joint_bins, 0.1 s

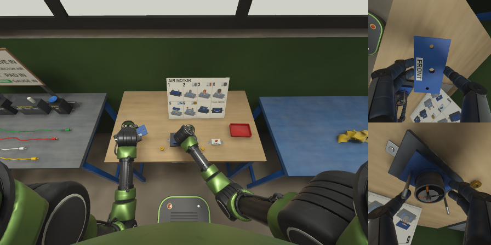R joints -33 5 87 -38 -68 -88, 530 9 70, 24 24 -94, -71 70 0, 75, tips 0 -47 146, 12 46 146, -12 45 146. L joints 4 -14 120 -19 -50 -152, 499 282 172, 32 5 -95, 85 42 31, 53, tips 0 35 144, 12 -36 146, -12 -36 146. Torso joints 816. Base. Head 0 58. Camera 102 1 927, 53 0 -85, 0 -100 0

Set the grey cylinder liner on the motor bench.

128 128 127 128 129 128 131 128 134 128 128 121 128 128 121 128 128 128 128 128 128 128 78 128 128 128 128 128 128 128 128 128 128 128 128 128 128 128
